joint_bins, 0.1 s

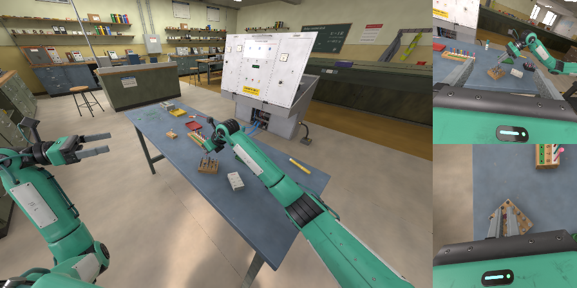R joints 61 -4 -50 75 -132 80 -2, 684 176 118, 29 52 -81, 86 -51 -1, 8. L joints 20 27 51 117 -80 101 -21, 456 457 290, 66 -75 -7, -73 -66 14, 110. Torso joints 608. Camera 141 19 565, 80 16 -58, 19 -98 0

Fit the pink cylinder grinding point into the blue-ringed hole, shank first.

127 127 127 124 127 125 127 1 128 128 128 128 128 128 128 255 128
